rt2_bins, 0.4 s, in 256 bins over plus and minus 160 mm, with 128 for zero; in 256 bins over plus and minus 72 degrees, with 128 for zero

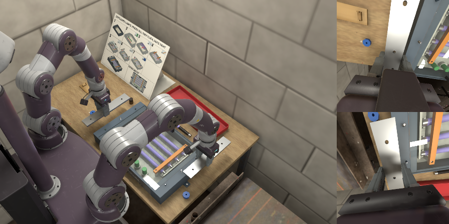R 484 -233 100, 1 0 -100, -2 100 0, 43. L 340 269 101, 0 0 -100, 2 -100 0, 43. Base. Camera -128 -682 1241, 45 48 -75, 73 -68 -1

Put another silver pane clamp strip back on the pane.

0 65 150 128 128 128 128 166 143 89 127 128 128 128 166 128 128 128
